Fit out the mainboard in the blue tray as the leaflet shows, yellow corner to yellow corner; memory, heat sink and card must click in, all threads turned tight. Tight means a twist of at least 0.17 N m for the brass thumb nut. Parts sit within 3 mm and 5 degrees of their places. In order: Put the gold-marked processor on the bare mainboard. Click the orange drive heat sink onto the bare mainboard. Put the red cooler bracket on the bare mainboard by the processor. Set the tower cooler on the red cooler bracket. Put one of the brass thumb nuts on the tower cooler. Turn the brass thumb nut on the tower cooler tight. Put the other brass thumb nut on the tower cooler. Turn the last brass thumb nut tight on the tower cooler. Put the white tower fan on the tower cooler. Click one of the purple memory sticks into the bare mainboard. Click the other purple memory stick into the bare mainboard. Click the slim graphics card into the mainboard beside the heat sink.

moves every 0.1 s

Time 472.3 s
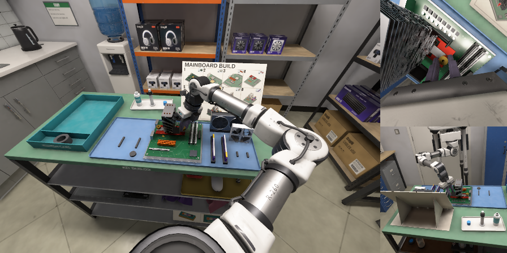C543 R489622379471596503578521559022e562570306 E489543

R500500500482557502500
R499501500482557502500
R499501500482557502500e499487499
R499501500483557502500
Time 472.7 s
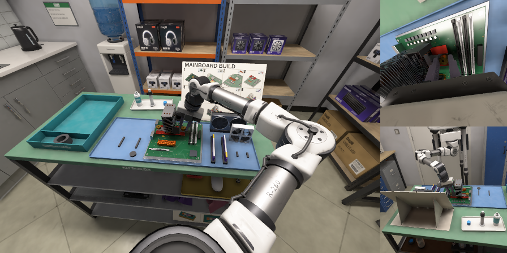C543 R489623379471596503592528475022e561564306 E489543

R499501500483557501500
R499501500482557501500
R498501500482557502500
R498501500483557502500e496485499
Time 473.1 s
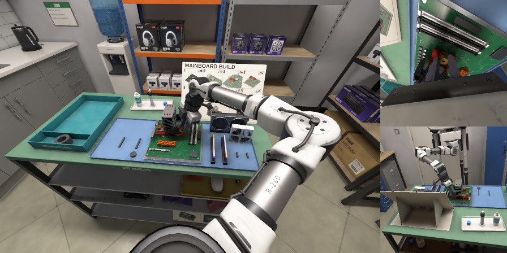C543 R489623379472596502539513409021e559557305 E489543

R498501500483557501500
R499501500484553501510
R499500500490533501508
R499499500498508501500
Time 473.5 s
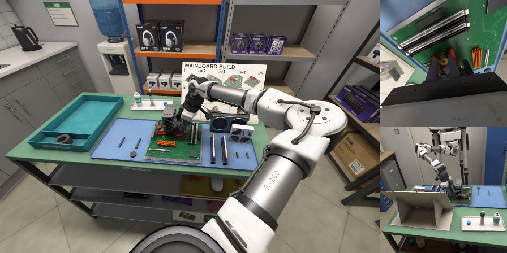C543 R489623379472596503469494405027e557550305 E489543

R500499500506478500500
R500500500513455499500
R500501501517445498500
R500500500518443498500
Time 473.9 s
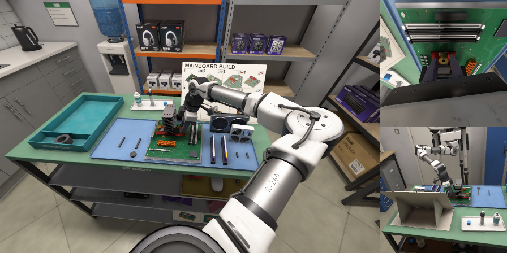C543 R488623379472596503522509403029e559556305 E489543

R501500500517443499500
R501500500517443499500
R500500500517443498500
R500500500518443498500
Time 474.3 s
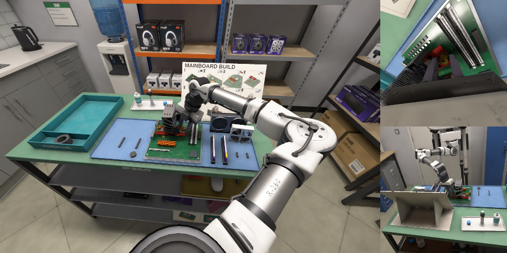C543 R489623379472596502587527458029e561564305 E489543

R500500500518443499500
R500500500517444499500
R500500500517444498500
R500500500517443498500
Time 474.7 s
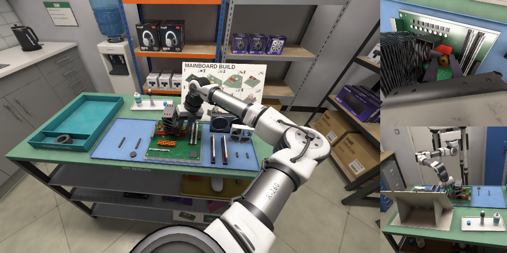C543 R488623379471596503587525543029e562570306 E489543

R500500500517443499500
R500500500517443499500
R500501500518443498500
R500500500518443498500
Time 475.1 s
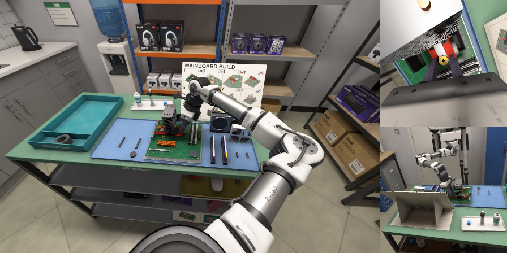C543 R488623379471596503523504597029e562575306 E489543

R500500500517443499500
R500500500517443499500
R500501500517443498500
R500500500517443498500
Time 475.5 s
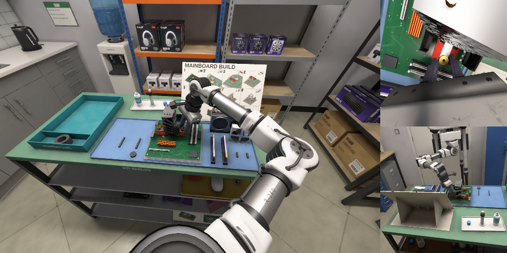C543 R489623379471596502442480579029e561580307 E489543

R500500500517443498500
R500500500517443498500
R500500500517443499500
R500500500516446499489
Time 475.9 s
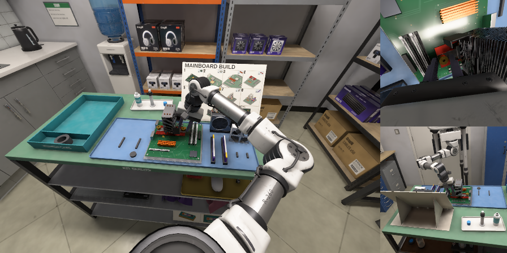C543 R488623379471596502405471513029e561583307 E489543

R500500500510466499500
R500500500504488499500
hold
hold
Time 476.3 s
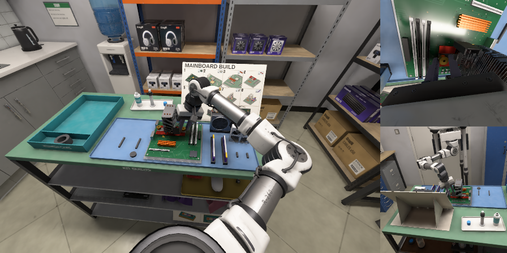C543 R489623379472596502408473471022e561584308 E489543

hold
hold
R500500500500500501495
hold
hold
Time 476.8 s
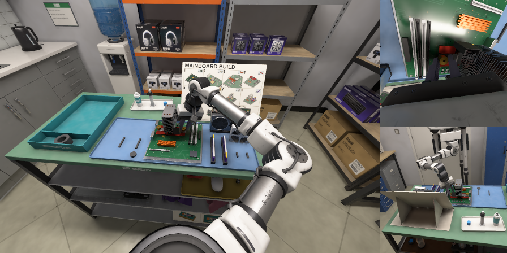C543 R489623379471596502408473471022e561584307 E489543

R500500500493524501500
R500500500485547501500
R500500500482556502500
R500500500483557502500
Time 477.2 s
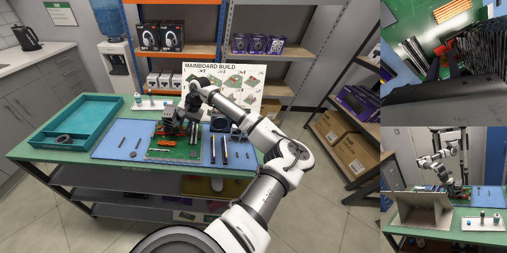C543 R489623379471596502412473539022e561582307 E489543

R500500500483557502500
R499500500483557502500
R499501500483557502500e501495499
R500501500483557501500
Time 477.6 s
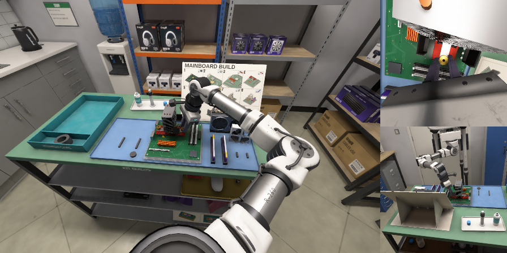C543 R488623379471596502464487592021e562579307 E489543

R500501500482557501500
R500500500483557502500
R499500500483557502500
R500499500482557502500
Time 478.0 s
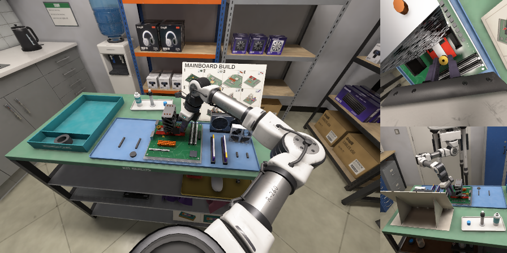C543 R488623379471596503555514582021e562574306 E489543

R500500500482557502500
R500500500482557501500
R500501500482557501500
R499501500482557502500e498490501
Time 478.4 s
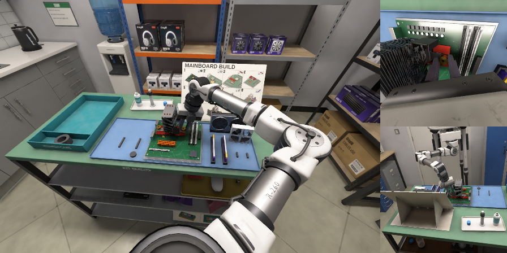C543 R489623379472596503596528508022e561568306 E489543

R499501500483557502500
R499501500483557502500
R499501500483557502500
R499501500482557502500
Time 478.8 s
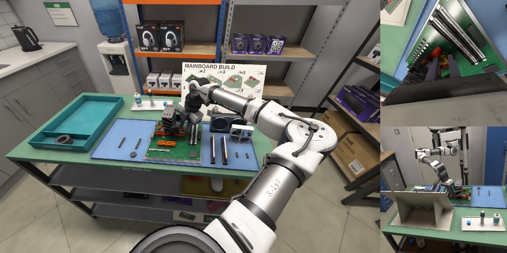C543 R489623379472596503565522427021e561563305 E489543

R498501500482557502500
R498501500483557501500
R498501500483557501500
R498500500484553502510
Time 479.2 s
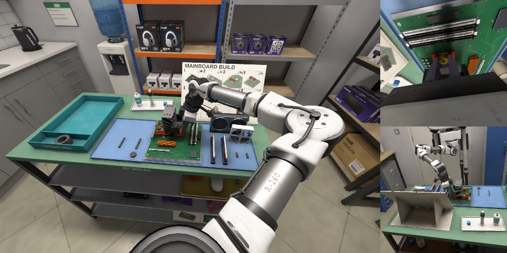C543 R489624379472596503497502400021e559554305 E489543

R498500500490533501508
R499499500497507500500
R499499500506478500500e504513501
R500500500513455499500
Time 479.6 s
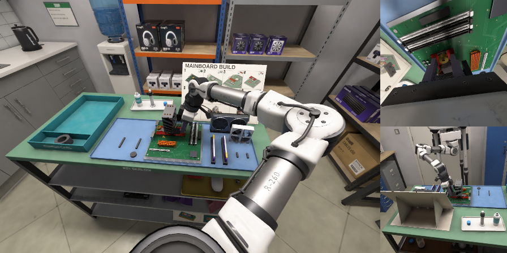C543 R489623379472596502491500400029e558553305 E489543

R501500500517445499500
R500500500518443499500
R500500500518443498500
R501500500517443498500
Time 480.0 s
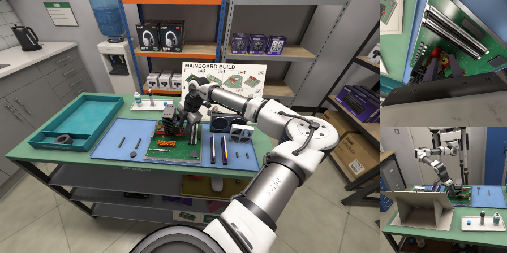C543 R488623379472596503569522431029e561561305 E489543

R501500501517442498500
R500501501517442499500
R500500500518443499500
R500500500518443499500
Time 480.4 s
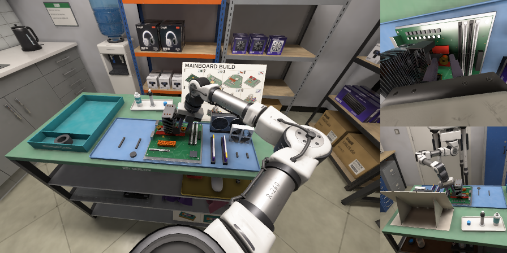C543 R489623379471596503595528513029e562568306 E489543

R500500500517443498500
R500500500517443498500
R500500500518442499500
R500500500518442499500
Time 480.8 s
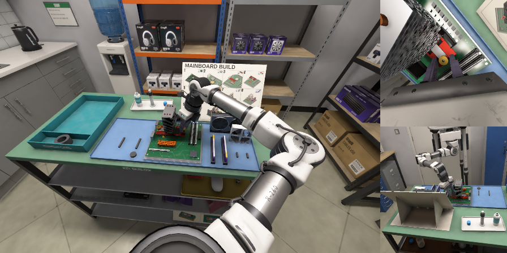C543 R489623379471596503550513586029e562574306 E489543

R500500500517443498500
R500501500517443498500
R500500500517442499500
R500500499517442499500
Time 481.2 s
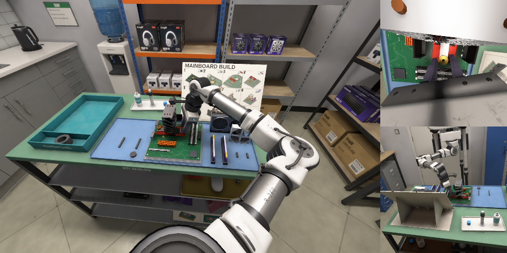C543 R489623379471596502467488594029e561579307 E489543

R500500500518443498500
R500500500518443498500
R500500500517442498500
R500500500517442499500
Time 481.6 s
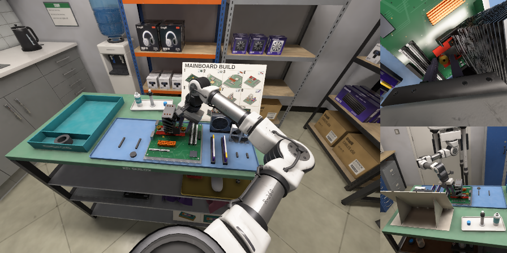C543 R489623379471596502409472531029e561582307 E489543

R500500500517443499500
R500501500516447499489
R500500500511466499500
R500500500
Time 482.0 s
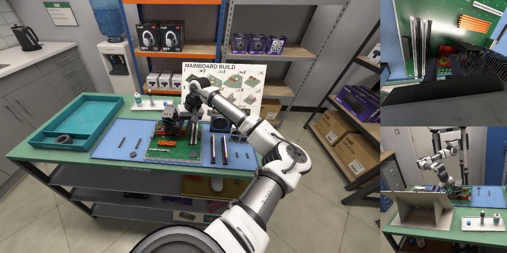C543 R489623379471596502409473467029e561585307 E489543

hold
R500500500500500500500
hold
hold
R500500500500500500495
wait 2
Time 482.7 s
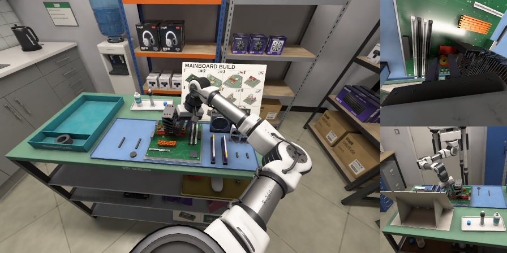C543 R489623379471596502409474467022e561584307 E489543

R500500500494519501500
R500500500488538501500
R500500500486545501500
R500500500486546502500
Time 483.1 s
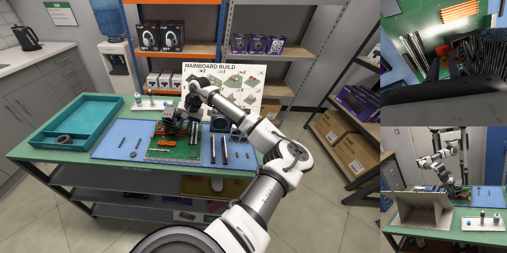C543 R489623379472596502407472522022e561583307 E489543

R500500500486546502500
R499501500486546502500
R499501500486546501500
R499501500486543501500
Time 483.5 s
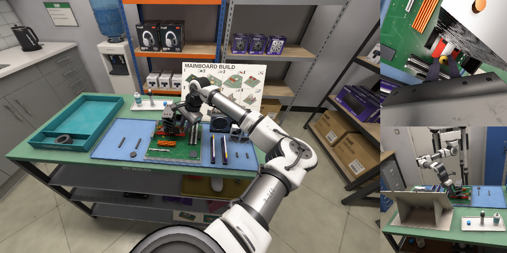C543 R489623379471596502444481581021e561580307 E489543

R499501500486526501500
R499501500486508501490
R499502499487501501500
R498502499490501501500
